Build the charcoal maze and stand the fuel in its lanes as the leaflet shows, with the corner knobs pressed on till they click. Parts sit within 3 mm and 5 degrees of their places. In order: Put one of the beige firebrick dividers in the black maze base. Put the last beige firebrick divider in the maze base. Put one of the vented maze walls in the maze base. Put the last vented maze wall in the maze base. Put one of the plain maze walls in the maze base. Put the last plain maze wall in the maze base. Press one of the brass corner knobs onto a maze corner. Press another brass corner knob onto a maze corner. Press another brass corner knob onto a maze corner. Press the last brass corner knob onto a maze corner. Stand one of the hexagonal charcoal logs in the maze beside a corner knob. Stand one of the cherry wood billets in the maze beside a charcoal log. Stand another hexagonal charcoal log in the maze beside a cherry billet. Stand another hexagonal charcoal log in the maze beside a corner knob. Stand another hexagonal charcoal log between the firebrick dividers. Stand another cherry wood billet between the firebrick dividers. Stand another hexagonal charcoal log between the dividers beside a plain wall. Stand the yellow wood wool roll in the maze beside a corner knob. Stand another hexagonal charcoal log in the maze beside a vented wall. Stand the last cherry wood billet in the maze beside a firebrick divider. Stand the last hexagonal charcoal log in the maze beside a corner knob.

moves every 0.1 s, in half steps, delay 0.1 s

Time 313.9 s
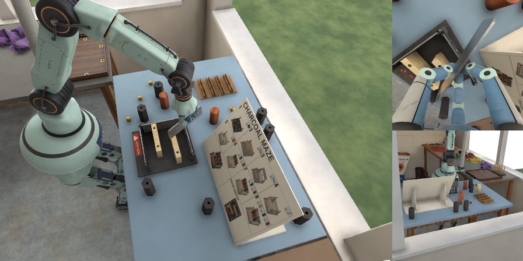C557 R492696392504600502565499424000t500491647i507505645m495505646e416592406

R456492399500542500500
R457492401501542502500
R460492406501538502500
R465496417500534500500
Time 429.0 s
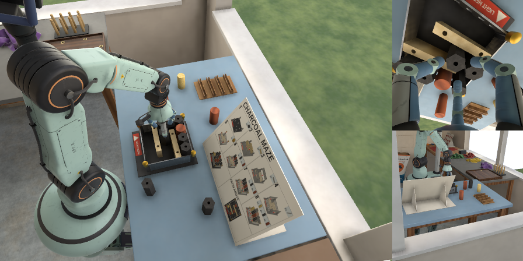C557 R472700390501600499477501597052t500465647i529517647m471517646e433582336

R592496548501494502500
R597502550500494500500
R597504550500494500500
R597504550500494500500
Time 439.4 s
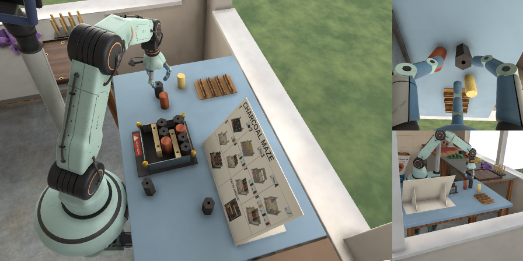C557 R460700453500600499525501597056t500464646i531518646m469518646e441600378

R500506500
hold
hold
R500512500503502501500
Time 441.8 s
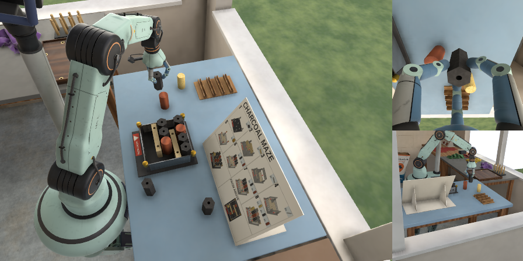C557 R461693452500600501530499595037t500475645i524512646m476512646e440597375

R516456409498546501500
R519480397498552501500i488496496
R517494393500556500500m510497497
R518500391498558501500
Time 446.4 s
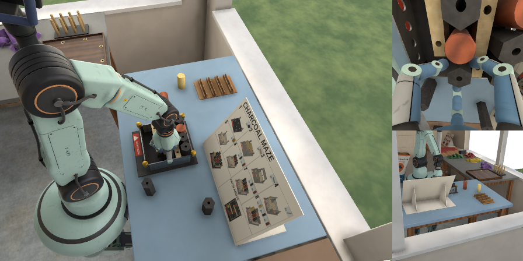C557 R476711367497600499596502473042t500473645i526514646m473514646e434582334

Rt500497500
R500496500t500497501i501501501m500501501
R500482500t500497501
R501466502t500498501
R501446506i501501500m500501500
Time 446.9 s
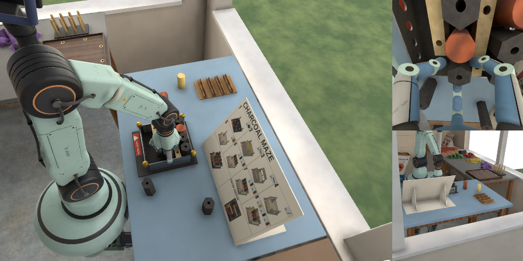C557 R476709367497600499596502473048t500469646i528515646m472516647e432582333

R503436516500496500500
R505452546500492500500
R508476575500486500500t500499500
R511494596500482500500
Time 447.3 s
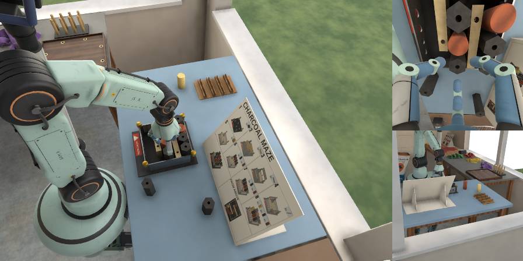C557 R476698371498600499597502475049t500468646i529516646m472516647e427581329

R512502604503482501500
R511504607503482501500
R511502607502482499500
R510504605502482499500
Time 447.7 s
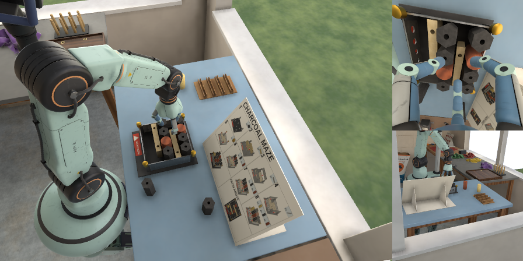C557 R479697393498600499599502489050t500467646i529516646m472517647e437584339

R511504607502480499500
R512504609502480499500
R511504607502482499500
R510504605504482500500
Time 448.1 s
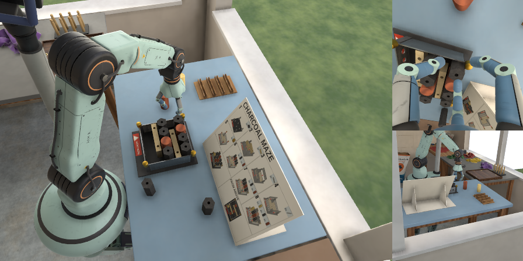C557 R481697416499600498600501503050t500467646i529516646m472517647e444589354

R510504605504482500500
R511504607502480499500
R511504607502480499500
R511504607502482499500
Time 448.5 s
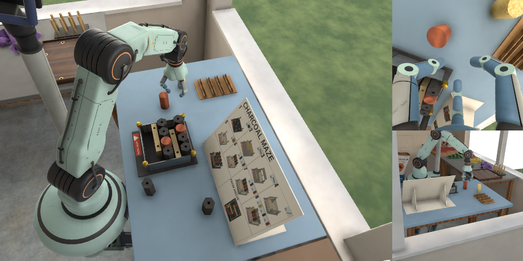C557 R483698439499600499599501517050t500467646i529516646m472517647e449598370

R510504605502482499500
R511506601502482499500
R509508588502484499500
R506518561502490499500
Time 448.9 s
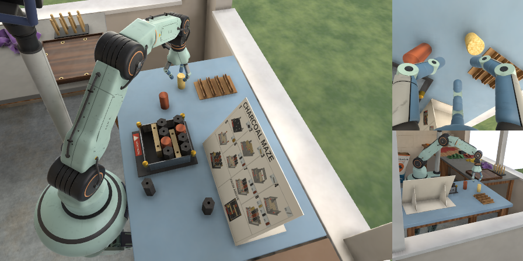C557 R486699462499600499595501530050t500467646i529516646m472517647e452612387

R503526531504496498500
R502518510502498499500
R501504502
hold
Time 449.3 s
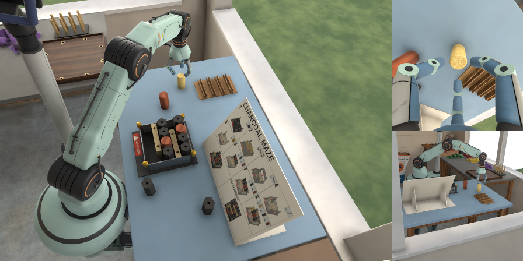C557 R487702470499600499594501535050t500467646i529516646m472517647e453621394

hold
R500512500501500497500
R503522501
R503532501
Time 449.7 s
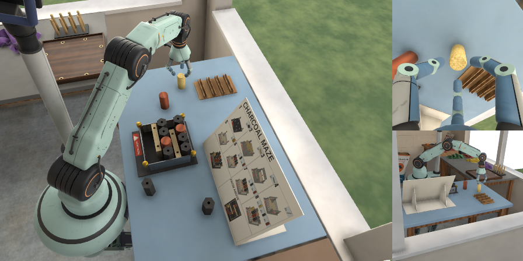C557 R487704471500600500594500535050t500467646i529516646m472517647e453621394

R500538500
R500534500
R500526500
R500514500
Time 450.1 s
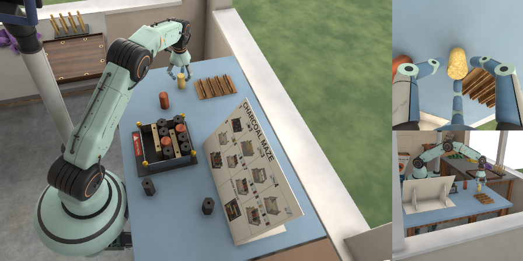C557 R487711471500600500594500535050t500467646i529516646m472517647e453623395

hold
hold
Rt500505500i495498500m505497500
Rt500511500i490494500m510494500
Rt500511500i490494500
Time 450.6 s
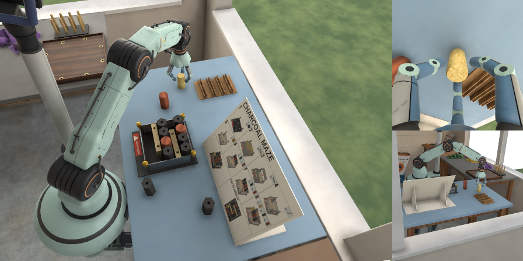C557 R487712471500600500594500535045t500470646i527515647m474515647e454623395

Rt500502500i496498499m504498499
Rt500505497i493496496m508495496
Rt500509496i488493494m513492494
R500498500t500510496i487493494m513492494
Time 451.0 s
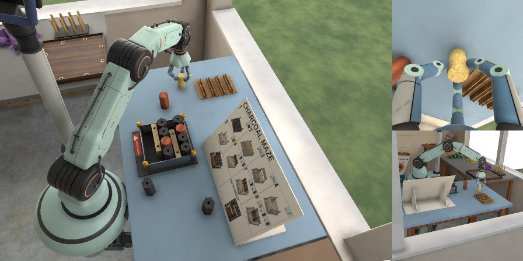C557 R487712471500600500594500535034t500475646i522512646m479512646e454623395

R500482500m513493494
R500460500
R498432495
R494410487
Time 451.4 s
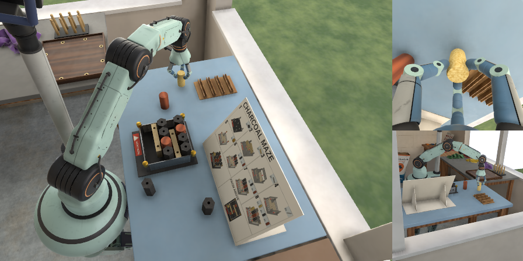C557 R487706471500600500594500535033t500475646i522512646m479512646e453622395

R484410465
R474422442
R463448418500498500500
R456472403
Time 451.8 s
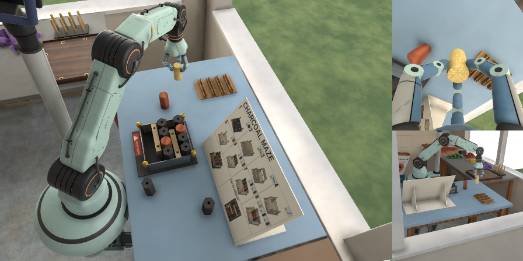C557 R482689461501600501594499535033t500475646i522512646m479512646e450610386

R454488398498498501500
R452494399498498501500
R452496399498496501500
R454498398
